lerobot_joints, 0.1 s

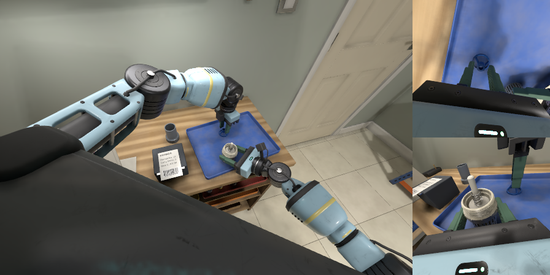R joints 55 19 -67 80 -68 22 -74, 496 87 48, 27 93 -25, 96 -27 0, 60. L joints 102 9 -115 46 -76 67 1, 619 141 43, 0 1 -100, -56 -83 -1, 31. Torso joints 472. Base. Head 23 52. Camera 139 29 585, 57 24 -78, 39 -92 0
{"right_j1.pos": 55.1, "right_j2.pos": 19.4, "right_j3.pos": -66.5, "right_j4.pos": 80.0, "right_j5.pos": -68.3, "right_j6.pos": 21.6, "right_j7.pos": -73.7, "right_grip.pos": 55, "left_j1.pos": 101.7, "left_j2.pos": 9.3, "left_j3.pos": -115.2, "left_j4.pos": 45.9, "left_j5.pos": -75.8, "left_j6.pos": 67.5, "left_j7.pos": 0.8, "left_grip.pos": 28, "t1.pos": 471.8, "forward.pos": 0.0, "left.pos": 0.0, "turn_left.pos": 0.0, "pan.pos": 22.9, "tilt.pos": 51.6}

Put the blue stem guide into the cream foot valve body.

{"right_j1.pos": 55.0, "right_j2.pos": 19.4, "right_j3.pos": -66.4, "right_j4.pos": 80.0, "right_j5.pos": -68.3, "right_j6.pos": 21.6, "right_j7.pos": -73.8, "right_grip.pos": 45, "left_j1.pos": 101.4, "left_j2.pos": 9.1, "left_j3.pos": -115.3, "left_j4.pos": 45.5, "left_j5.pos": -75.9, "left_j6.pos": 67.2, "left_j7.pos": 0.7, "left_grip.pos": 28, "t1.pos": 471.9, "forward.pos": -0.1, "left.pos": -0.2, "turn_left.pos": 0.0, "pan.pos": 22.9, "tilt.pos": 51.5}
